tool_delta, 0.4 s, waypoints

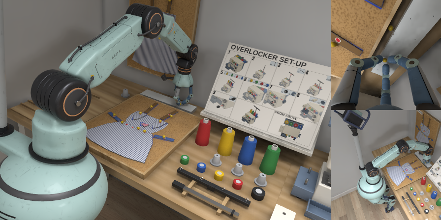R 132 645 1241, 0 100 0, 52 0 85, 15, tips 0 -17 145, 12 7 145, -13 8 145. Base. Camera 668, 5 49 87, 100 -9 0

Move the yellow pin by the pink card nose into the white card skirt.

R500500502500500500494t500500500i500500501m499500501 B500500500
